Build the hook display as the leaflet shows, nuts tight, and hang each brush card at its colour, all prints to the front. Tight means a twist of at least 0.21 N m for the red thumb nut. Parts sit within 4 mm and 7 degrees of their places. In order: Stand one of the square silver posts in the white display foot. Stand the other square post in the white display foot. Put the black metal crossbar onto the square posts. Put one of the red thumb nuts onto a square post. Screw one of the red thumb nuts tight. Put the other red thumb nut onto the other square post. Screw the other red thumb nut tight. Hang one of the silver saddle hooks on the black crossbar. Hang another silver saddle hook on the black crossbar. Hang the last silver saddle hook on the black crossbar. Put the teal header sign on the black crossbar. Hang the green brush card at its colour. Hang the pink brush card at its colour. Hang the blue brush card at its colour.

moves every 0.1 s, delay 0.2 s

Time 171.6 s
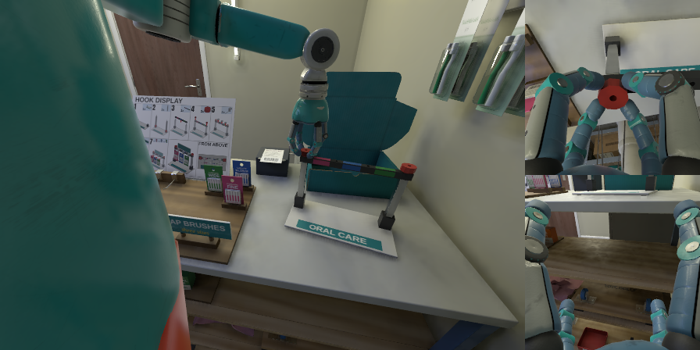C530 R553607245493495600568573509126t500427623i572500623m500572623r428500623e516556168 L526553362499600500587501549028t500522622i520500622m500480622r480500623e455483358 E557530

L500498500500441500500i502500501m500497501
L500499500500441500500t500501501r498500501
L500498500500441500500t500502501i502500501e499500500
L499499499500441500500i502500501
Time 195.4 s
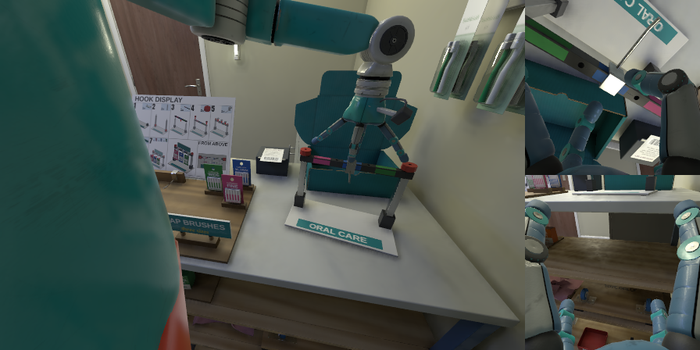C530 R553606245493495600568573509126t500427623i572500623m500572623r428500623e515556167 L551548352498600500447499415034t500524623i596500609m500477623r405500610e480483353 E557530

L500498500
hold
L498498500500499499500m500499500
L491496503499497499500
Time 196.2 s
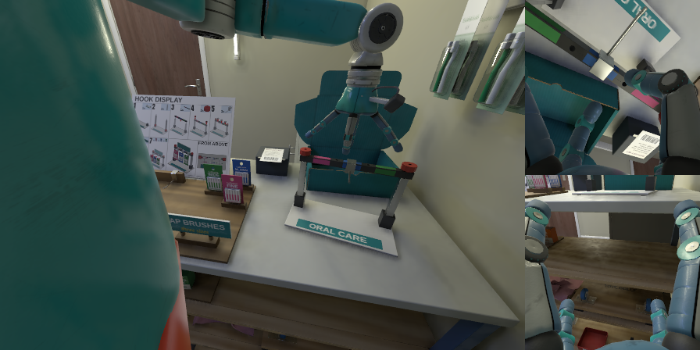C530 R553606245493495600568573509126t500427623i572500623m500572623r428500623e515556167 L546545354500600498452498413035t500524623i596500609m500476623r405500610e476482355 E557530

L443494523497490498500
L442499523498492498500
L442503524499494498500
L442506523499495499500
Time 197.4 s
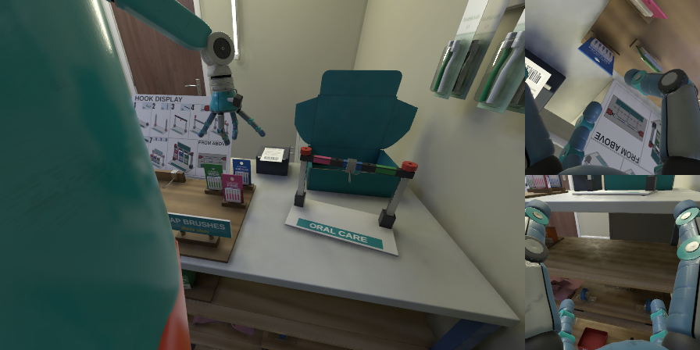C530 R554606245493495600568573509126t500427623i572500623m500572623r428500623e515556167 L472553383507600493474495404035t500524623i596500609m500476623r405500610e419463350 E557530

L443523516502504502500
L445524514502505502500
L446526512503506502500
L449527509503507503500
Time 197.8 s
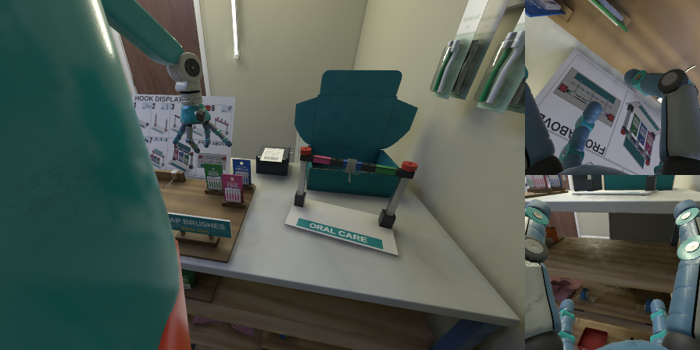C530 R554606245493495600568573509126t500427623i572500623m500572623r428500623e515556167 L448563390505600495470496405035t500524623i596500609m500476623r405500610e415462347 E557530

L453527506503508503500
L464522504503507503500
L478514502502505502500
L489506500
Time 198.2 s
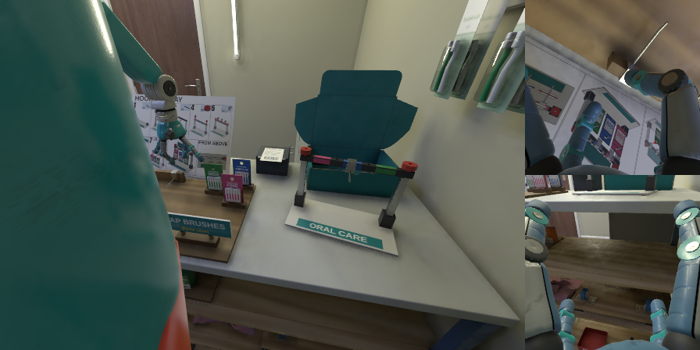C530 R554606245493495600568573509126t500427623i572500623m500572623r428500623e515556167 L425576394501600499460499408035t500524623i596500609m500476623r405500610e413468347 E557530

hold
hold
hold
hold
hold
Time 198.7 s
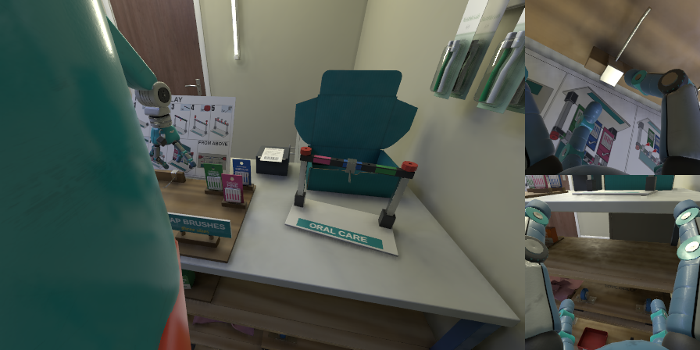C530 R554606245493495600568573509126t500427623i572500623m500572623r428500623e515556167 L422578394500600499458500409035t500524623i596500609m500476623r405500610e413469347 E557530

L501499500
hold
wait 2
L500504499
L501510499499500500500
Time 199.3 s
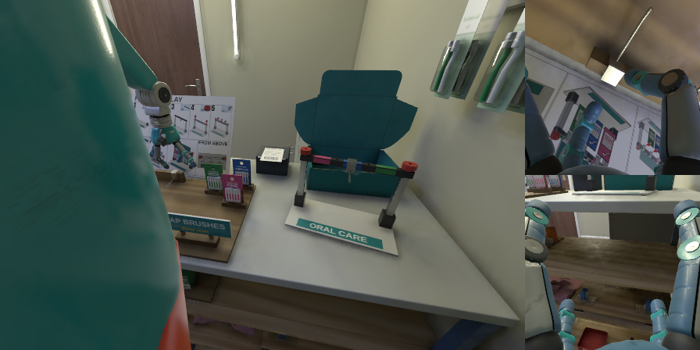C530 R554606245493495600568573509126t500427623i572500623m500572623r428500623e515556167 L423578394500600499458499409035t500524623i596500609m500476623r405500610e413469347 E557530

L501516499
L500518499e506514504
L499514499
L501508500
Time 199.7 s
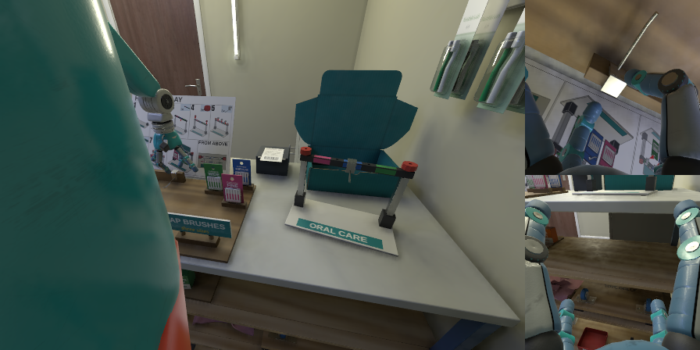C530 R553606245493495600568573509126t500427623i572500623m500572623r428500623e515556167 L423583394500600498458499409035t500524623i596500609m500476623r405500610e414473348 E557530

L500504500
hold
hold
hold
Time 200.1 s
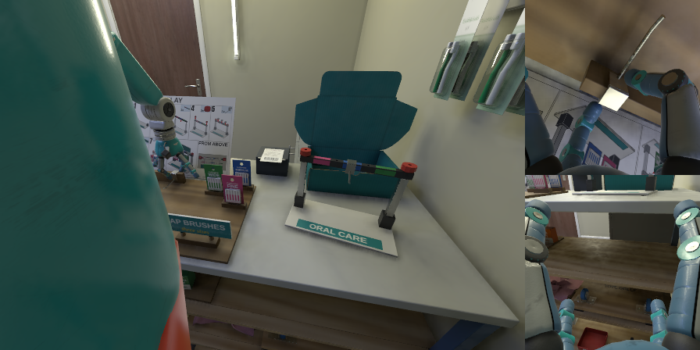C530 R554607245493495600568573509126t500427623i572500623m500572623r428500623e515556168 L423587394500600498458499409035t500524623i596500609m500476623r405500610e415478349 E557530

Lt500496500m500505500r499500499
hold
Lt500496500m500505500
Lt500496500m500505500
Lt500496500m500505500
Lt500496499m500506498
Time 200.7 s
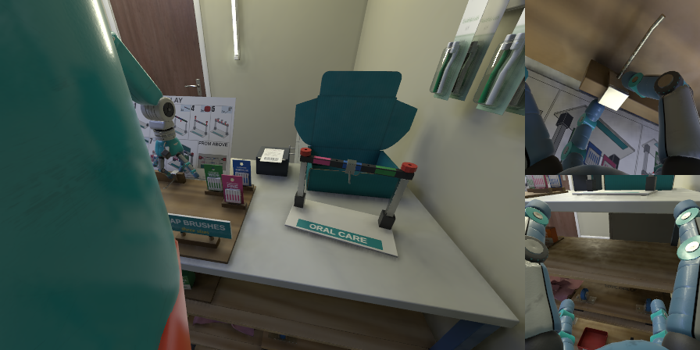C530 R554607245493495600568573509126t500427623i572500623m500572623r428500623e515556167 L423587394500600498458499409027t500520623i596500609m500480623r405500610e415477349 E557530

Lt500488494i497500503m500518490r501500500
Lt500486493i495500504m500519489r504500503
L500496500t500489494m500515492r506500505
L500493500t500487493i495500504m500518490r505500504
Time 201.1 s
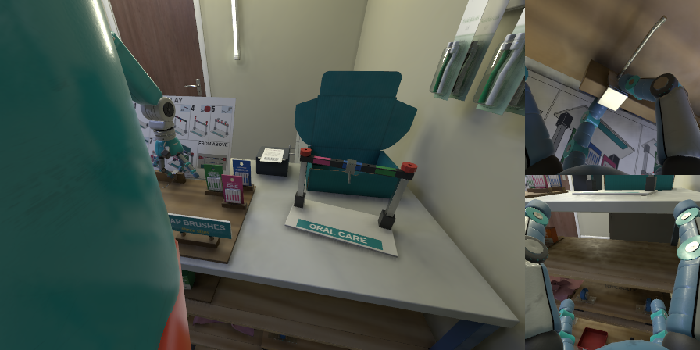C530 R554607245493495600568573509126t500427623i572500623m500572623r428500623e515556167 L423587394500600498458499409018t500517622i596500609m500486622r406500610e415477349 E557530

L500488500t500486492i495500504m500519489r503500502
L501484500t500485492i494500504
L500483500i494500504m500520489r502500501
L500486500i494500504m500520488r503500502
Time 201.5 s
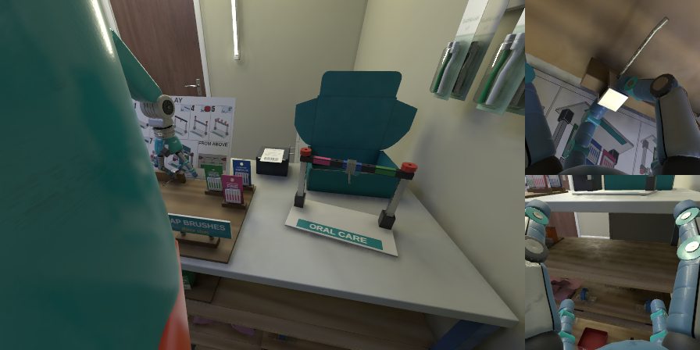C530 R554607245493495600568573509126t500427623i572500623m500572623r428500623e515556167 L423585393500600498458499409016t500516622i590500614m500486622r413500616e415475349 E557530

L500491500i494500503r504500502
L500496499499500500500i495500503m500520488r504500502
Lt500486493i496500502m500519489
Lt500487493i496500502r504500502
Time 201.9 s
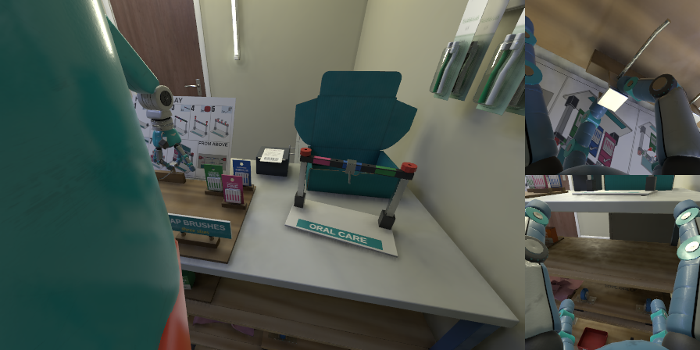C530 R554607245493495600568573509126t500427623i572500623m500572623r428500623e515556168 L423580394500600499458499409016t500515622i583500619m500486622r416500618e414471348 E557530

Lm500518490r504500502
Lm500517490
Lt500488493i498500501m500517491r503500501
Lm500516491
L499500500t500488494r502500501
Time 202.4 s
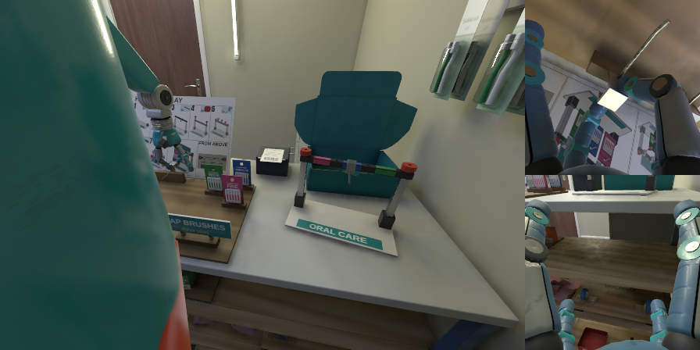C530 R554607245493495600568573509126t500427623i572500623m500572623r428500623e515556167 L423579394500600498458498409016t500515622i577500621m500486622r422500621e414471348 E557530

hold
hold
hold
L507493499499498500500
